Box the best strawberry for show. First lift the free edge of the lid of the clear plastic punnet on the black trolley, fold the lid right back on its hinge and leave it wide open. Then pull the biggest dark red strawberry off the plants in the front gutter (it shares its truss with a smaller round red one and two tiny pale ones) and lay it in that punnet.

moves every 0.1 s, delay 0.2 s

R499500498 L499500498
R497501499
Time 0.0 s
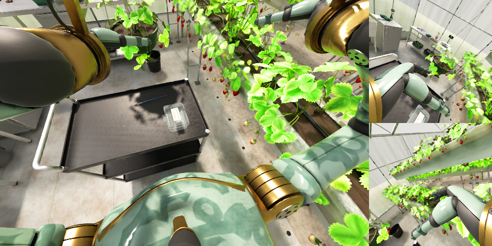C561 R550533332447536577583503556080t513490603i518589604m503590605e592554275 L472538317552536577586477454081t513510603i518411604m503411605e426528240

R492507503498501498500
R483517510495502495500
R473529516492503493500
R465542519490505490500e478484519
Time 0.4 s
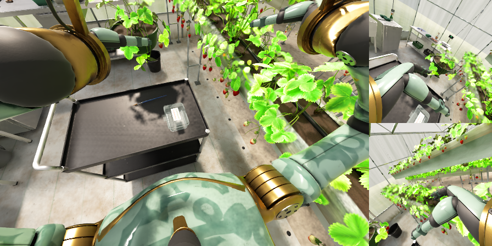C561 R547535334449539577584503555080t513490603i518589604m503590605e591554276 L472538317552537577586477454081t513510603i518411604m503411605e426528241

R463553519489506487500e471482522
R465563515490506484500e466485524
R469569509492505482500e460490526
R476569502495504482500e457495526
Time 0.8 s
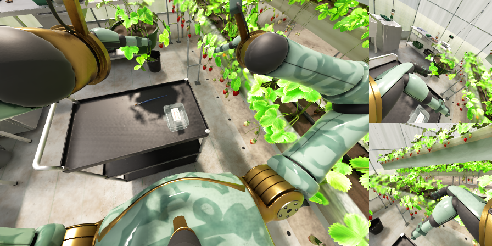C561 R533557342463558573588496548080t513490603i518589604m503590605e582547284 L472538317552537577586477454081t513510603i518411604m503411605e427528240

R484566497497503482500e456499523
R490559493499501483500e456504520
R495549491501499485500e461507516
R498538491501497488500e467508511
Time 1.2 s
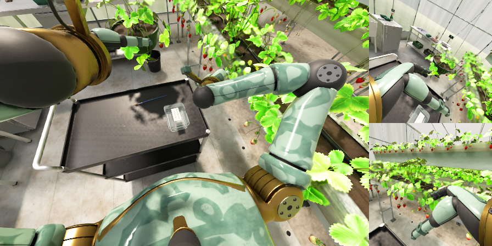C561 R525587344486569571586473543080t513490603i518589604m503590605e563544294 L473538317552537577586477454081t513510603i518411604m503411605e427527240

R499527492501497491500e475507507
R500517494501498495500e484506504
R501507497500499498500
hold
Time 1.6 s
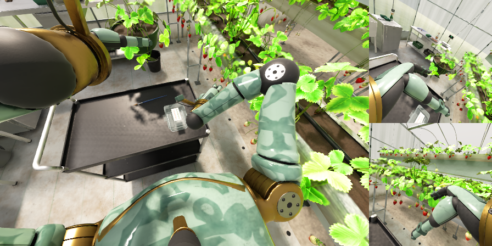C561 R524603341496569572579458545080t513490603i518589604m503590605e549547299 L473538317552537577586477454081t513510603i518411604m503411605e427527240

R501500499500500500500
hold
hold
hold
